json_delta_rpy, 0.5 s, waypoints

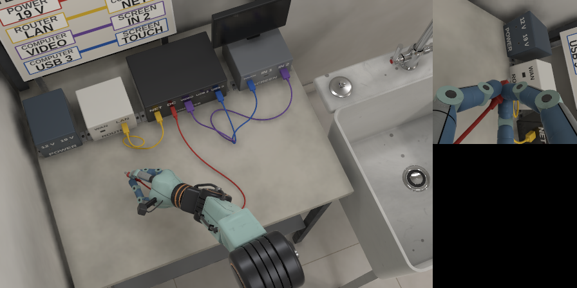R 548 103 124, 75 47 -46, 66 -61 44, 3, tips 0 -12 145, 3 2 144, -11 8 145. Base. Camera 83 145 1454, 31 -18 -93, -48 -88 1

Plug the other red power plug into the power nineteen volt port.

{"arm": {"position": {"x": 109.1, "y": 99.9, "z": -39.0}, "rotation": {"roll": -1.3, "pitch": 1.7, "yaw": -33.3}, "grip": 0.00, "thumb": {"thumb_x": -1.0, "thumb_y": 10.0, "thumb_z": -6.0}, "index": {"index_x": -3.1, "index_y": -1.9, "index_z": -1.7}, "middle": {"middle_x": 11.0, "middle_y": -11.0, "middle_z": -8.0}}, "base": {"forward": 0.1, "left": 0.0, "turn_left": 0.0}}
